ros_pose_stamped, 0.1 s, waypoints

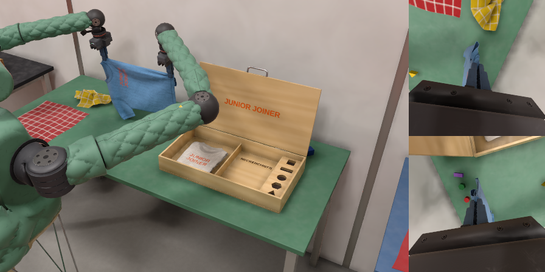R 886 -117 323, 12 0 -99, -99 -4 -12, 3. L 870 277 322, 12 0 -99, 99 4 12, 3. Base. Camera -528 -1178 1172, 70 44 -56, 53 -85 0
right_pose: {position: {x: 0.8862, y: -0.1167, z: 0.3226}, orientation: {x: -0.721, y: 0.690, z: -0.042, w: 0.043}}
right_gripper: {position: 0.0035}
left_pose: {position: {x: 0.8698, y: 0.2766, z: 0.3217}, orientation: {x: 0.691, y: 0.720, z: 0.042, w: 0.042}}
left_gripper: {position: 0.0033}
base: {forward: 0.0000, left: 0.0000, turn_left: 0.000}

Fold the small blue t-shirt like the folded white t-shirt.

right_pose: {position: {x: 0.8626, y: -0.1177, z: 0.3022}, orientation: {x: -0.722, y: 0.691, z: -0.032, w: 0.033}}
right_gripper: {position: 0.0036}
left_pose: {position: {x: 0.8453, y: 0.2762, z: 0.3019}, orientation: {x: 0.692, y: 0.721, z: 0.035, w: 0.034}}
left_gripper: {position: 0.0035}
base: {forward: 0.0000, left: 0.0008, turn_left: 0.000}
